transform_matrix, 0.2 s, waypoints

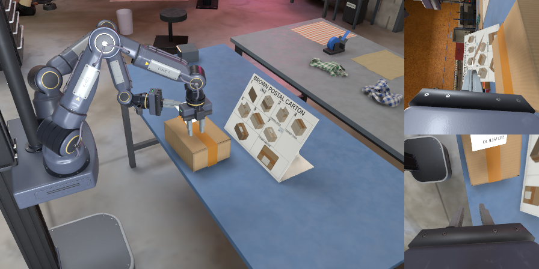R 524 -252 243, 0 0 -100, 100 0 0, 36. L 544 -20 215, 84 -54 -4, -1 6 -100, 0. Base. Camera 71 -1269 1083, 34 72 -61, 91 -42 1
right matrix: 0.002 1.000 0.004 0.524 1.000 -0.002 0.002 -0.252 0.002 0.004 -1.000 0.243; gripper: 0.036
left matrix: -0.541 -0.008 0.841 0.544 -0.840 0.057 -0.540 -0.020 -0.044 -0.998 -0.038 0.215; gripper: 0.000
base: 0.000 0.000 0.000

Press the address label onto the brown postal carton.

right matrix: 0.002 1.000 0.003 0.524 1.000 -0.002 -0.001 -0.251 -0.001 0.003 -1.000 0.243
left matrix: -0.542 -0.008 0.840 0.545 -0.839 0.055 -0.541 -0.019 -0.042 -0.998 -0.037 0.215; gripper: 0.004
base: -0.008 -0.009 -0.011
